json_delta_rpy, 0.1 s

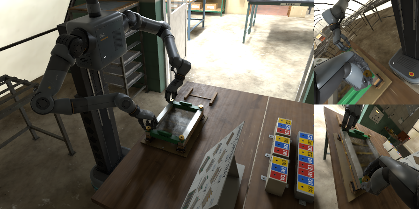R 393 -142 99, 0 0 -100, 76 64 0, 18, tips 16 30 123, 25 63 124, 6 66 124, -14 43 56. L 396 151 97, -1 0 -100, 25 97 0, 18, tips 19 -31 123, 25 -67 124, 6 -65 124, -14 -43 56. Base. Camera 917 -932 893, -41 71 -57, 88 46 -6

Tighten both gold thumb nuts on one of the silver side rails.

{"right": {"rotation": {"roll": -0.2, "pitch": 0.0, "yaw": -1.9}, "grip": 0.03}, "left": {"position": {"x": 0.0, "y": 0.1, "z": 0.4}, "rotation": {"roll": 0.0, "pitch": 0.0, "yaw": -1.0}, "grip": 0.03}}
